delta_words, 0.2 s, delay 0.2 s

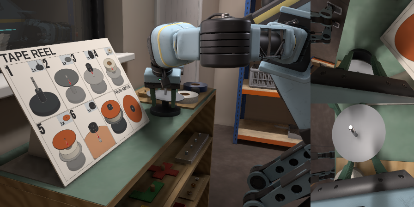R 48 285 1082, -4 94 -34, -99 1 14, 53. L 30 283 945, 5 94 34, -99 0 15, 53. Base. Camera 339, 0 29 96, 100 -1 0

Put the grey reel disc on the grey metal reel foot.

R left 1 tipaway 0 open 26 L tipaway 0 open 26 B500500500
